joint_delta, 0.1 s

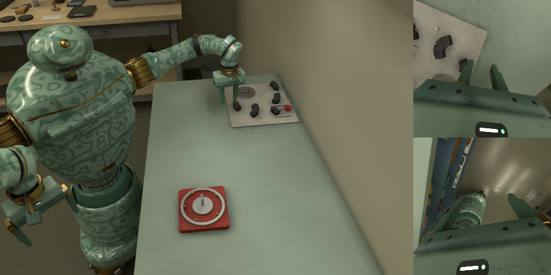R joints 129 62 -90 122 -115 126 -163, 434 -269 130, 0 0 -100, 0 -100 0, 110. L joints 134 93 -98 119 151 -138 45, 390 452 95, 0 -1 -100, -57 -82 1, 38. Torso joints 181. Base. Camera 992 -273 748, -53 52 -67, 73 68 -4

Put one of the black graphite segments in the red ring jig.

R500500500500499500500500 L493551516463498453388500 B500500500
